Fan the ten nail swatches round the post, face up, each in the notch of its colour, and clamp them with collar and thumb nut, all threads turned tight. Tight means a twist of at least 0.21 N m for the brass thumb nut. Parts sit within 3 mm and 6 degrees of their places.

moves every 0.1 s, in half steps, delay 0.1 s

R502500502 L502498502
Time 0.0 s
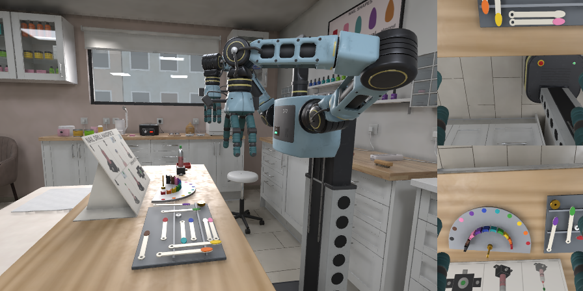C509 R498507488500600500515500401112t519434631i519566631m481566631r481434631e534447556 L517522397500600500485500599112t519566631i519434631m481434631r481566631e589474374

B501503502
B504511508
B509523516
B512534523
B515542529
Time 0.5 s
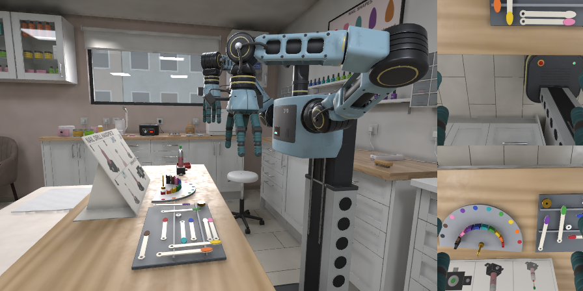C509 R497507479500600499518499402112t519434631i519566631m481566631r481434631e532447549 L519521389500600499482501598112t519566631i519434631m481434631r481566631e591474369

B518549534
B519554537
B519556538
B519556538
B518553537
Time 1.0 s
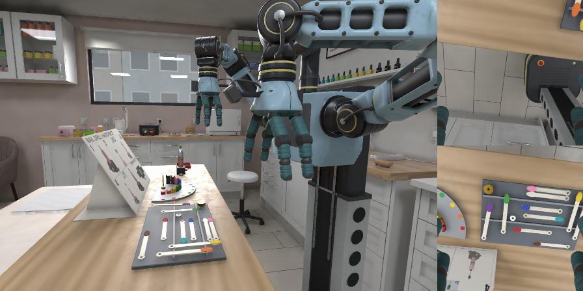C509 R496507434500600500531500405112t519434631i519566631m481566631r481434631e521447511 L529522347500600500469500595112t519566631i519434631m481434631r481566631e604474341

R502498505 B517548534
B515541528
B511531521
B507520514
B504509507
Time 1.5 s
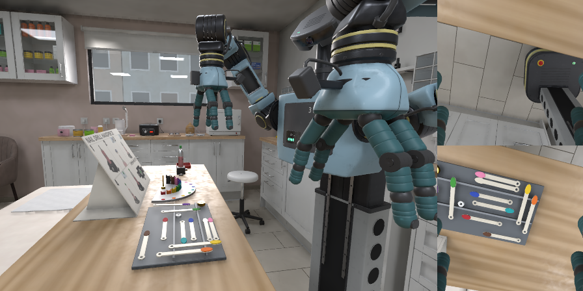C509 R500507399500600500541500409112t519434631i519566631m481566631r481434631e516447477 L542522316500600501459499591112t519566631i519434631m481434631r481566631e618474317

hold
hold
hold
hold
hold
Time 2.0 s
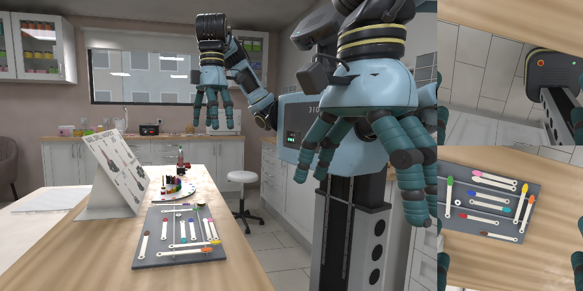C509 R500507398500600500542500409112t519434631i519566631m481566631r481434631e516447473 L543521316500600500458500591112t519566631i519434631m481434631r481566631e619474314

hold
L502498505
hold
hold
hold
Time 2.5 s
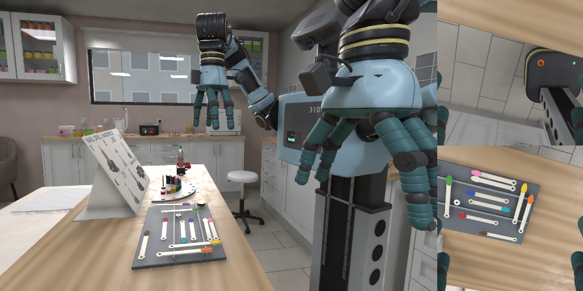C509 R500507398500600500542500409112t519434631i519566631m481566631r481434631e516447473 L543522316500600500458500591112t519566631i519434631m481434631r481566631e619474314

hold
E495500
E475500
E443499
E410499
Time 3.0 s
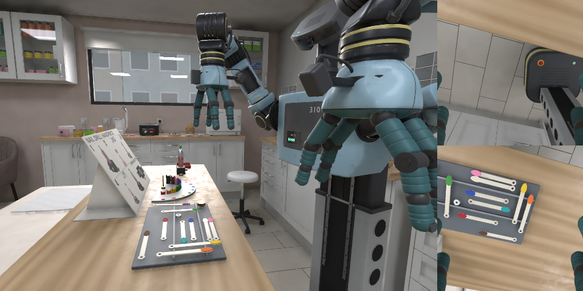C509 R500507398500600500542500409112t519434631i519566631m481566631r481434631e516447473 L543522316500600500458500591112t519566631i519434631m481434631r481566631e619474314

E386499
E378499
E387499
E412499
E448499
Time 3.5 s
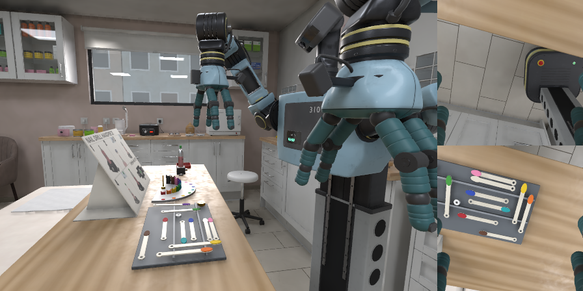C509 R500507398500600500542500409112t519434631i519566631m481566631r481434631e516447473 L543522316500600500458500591112t519566631i519434631m481434631r481566631e619474314

hold
hold
hold
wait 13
R503500501497498499500
R510502497496492495500
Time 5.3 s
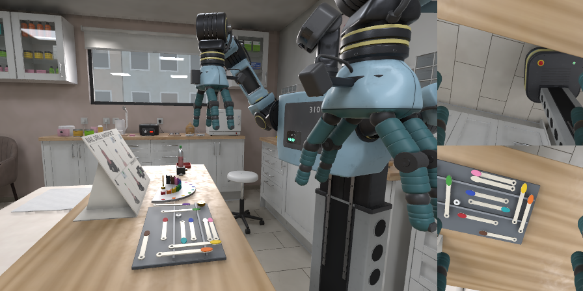C509 R500507398500600500542500409112t519434631i519566631m481566631r481434631e516447473 L543522316500600500458500591112t519566631i519434631m481434631r481566631e619474314

R517504493493484490500e492506502
R527506485487474485500e489508504
R538508480479464480500e485510507
R546508473472456473500e480514511
R554506466463448470500e475518512
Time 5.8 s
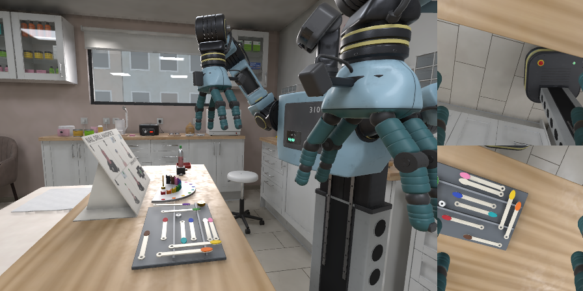C509 R504508395508600494552491415112t519434631i519566631m481566631r481434631e514448474 L543522316500600500458500591112t519566631i519434631m481434631r481566631e619474314

R562500459454442468500e469522516
R568490455443436468500e466526519
R571480452433434469500e462530520
R570466450423434470500e462536525
R566454450412438474500e460540527
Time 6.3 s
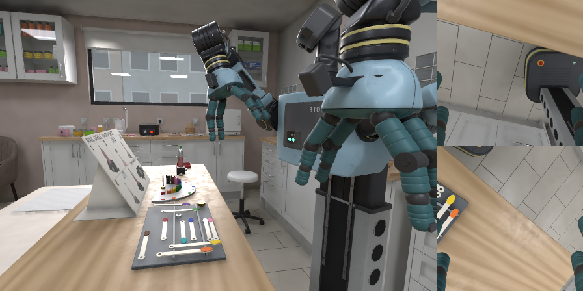C509 R517508386535590473575456450112t519434631i519566631m481566631r481434631e509452477 L543522316500600500458500591112t519566631i519434631m481434631r481566631e619474314

R557442448403446479500e459544530
R545428450394456484500e458546532
R527418454388468492500e457550537
R506412458384482499500e458556539
R484412463385496509500e461558542
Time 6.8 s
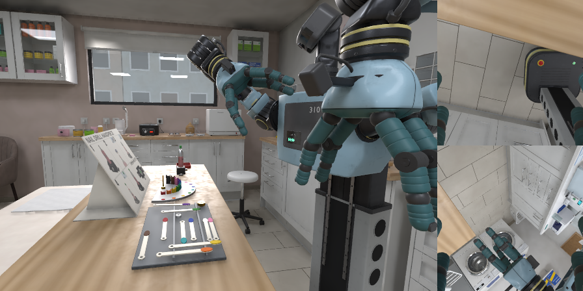C509 R529496374561555443574435518112t519434631i519566631m481566631r481434631e501460482 L543522316500600500458500591112t519566631i519434631m481434631r481566631e619474314

R459418471390512518500e463562543
R439428480399528526500e468562546
R419444488412542532500e471566547
R405466497427552540500e475566548
R392490505446560547500e480564548
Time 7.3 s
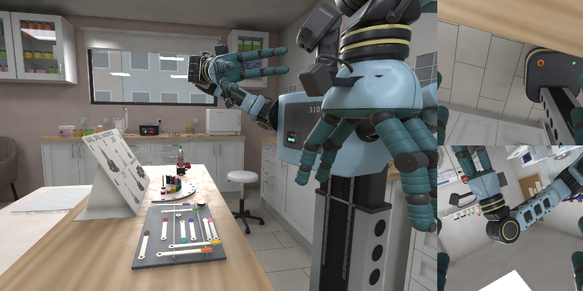C509 R519478367550505413585477547112t519434631i519566631m481566631r481434631e494473492 L543522316500600500458500591112t519566631i519434631m481434631r481566631e619475314

R387514513466564551500e484566547
R380542519488566554500e487564544
R377574523514566556500e489562537
R374610526544564551500e489558525
R381636530569556539500e489550504
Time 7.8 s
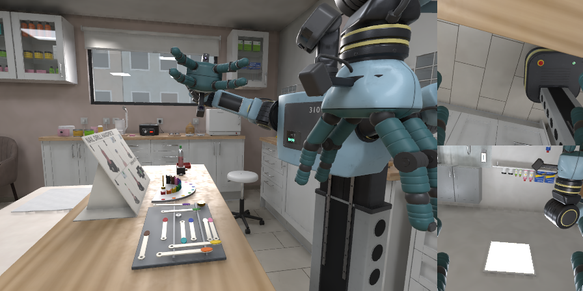C509 R497482368512499401598513512112t519434631i519566631m481566631r481434631e491483500 L543522316500600500458500591112t519566631i519434631m481434631r481566631e619474314

R398648537586546521500e488540487
R426646545595534503500e486530471
R452634553596526490500e486522456
R475620560593520483500e487518452
R491608570590514480500e488516449
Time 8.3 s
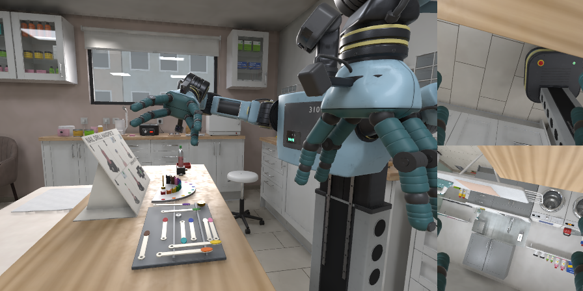C509 R476513376480554419596527494112t519434631i519566631m481566631r481434631e489492496 L543522316500600500458500591112t519566631i519434631m481434631r481566631e619474314

R502598579586506481500e490516449
R508588585584500481500e491516452
R512578589580494481500e493516458
R513566588572492481500e494518462
R514556584566490483500e495518466
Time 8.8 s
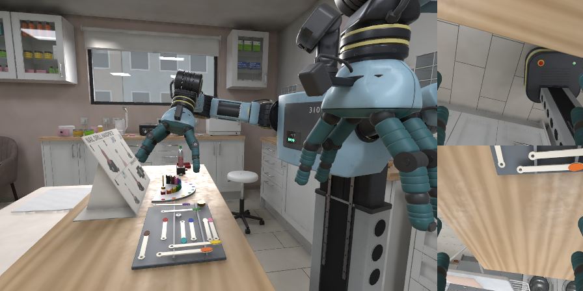C509 R476531391486589457598517504112t519434631i519566631m481566631r481434631e487495490 L543522316500600500458500591112t519566631i519434631m481434631r481566631e619474314

R514546575558488486500e497516470
R512534565548488487500e498512473
R510524551538490488500e498512482
R508516539527492491500
R504508524517496495500
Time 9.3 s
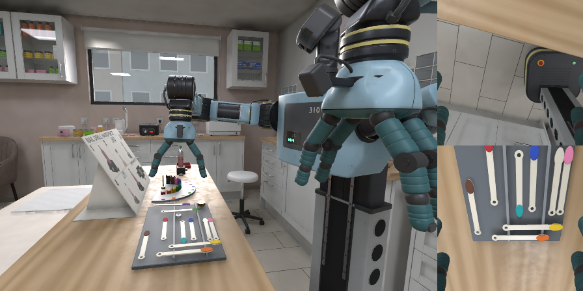C509 R478540406498600493599503516112t519434631i519566631m481566631r481434631e487498485 L543522316500600500458500591112t519566631i519434631m481434631r481566631e619475314

R502504514
hold
hold
hold
hold
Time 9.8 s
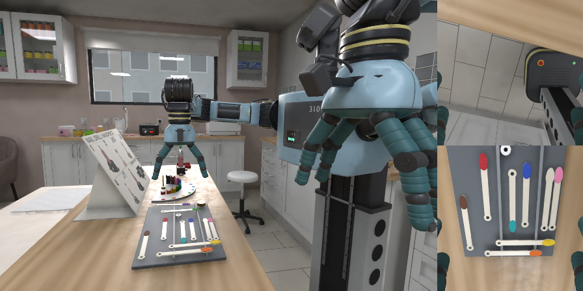C509 R478542409500600500598500517112t519434631i519566631m481566631r481434631e487498484 L543522316500600500458500591112t519566631i519434631m481434631r481566631e619474314

hold
R501498504
hold
R504498505
hold
hold
R501498502
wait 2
R492518507t500509500i500491500m500491500r500509500
R481542514t500512500i500488500m500488500r500512500
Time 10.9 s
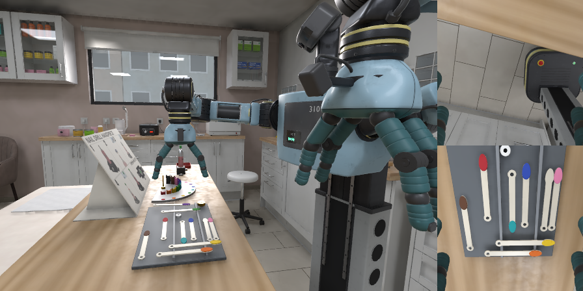C509 R479541409500600500598500517112t519434631i519566631m481566631r481434631e487498484 L543522316500600500458500591112t519566631i519434631m481434631r481566631e619474314

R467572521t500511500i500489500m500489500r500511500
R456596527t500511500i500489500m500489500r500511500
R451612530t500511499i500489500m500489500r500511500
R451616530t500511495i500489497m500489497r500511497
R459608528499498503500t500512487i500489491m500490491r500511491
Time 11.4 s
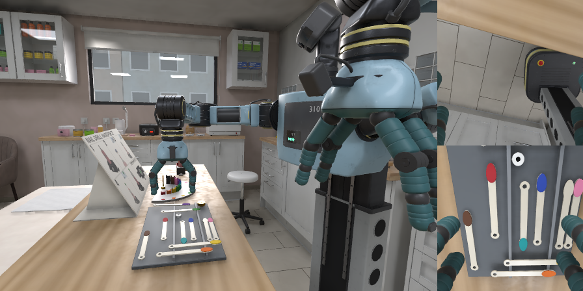C509 R472555412501600500598499517082t519452631i519550632m481550632r481450632e487505487 L543522316500600500458500591112t519566631i519434631m481434631r481566631e619474314

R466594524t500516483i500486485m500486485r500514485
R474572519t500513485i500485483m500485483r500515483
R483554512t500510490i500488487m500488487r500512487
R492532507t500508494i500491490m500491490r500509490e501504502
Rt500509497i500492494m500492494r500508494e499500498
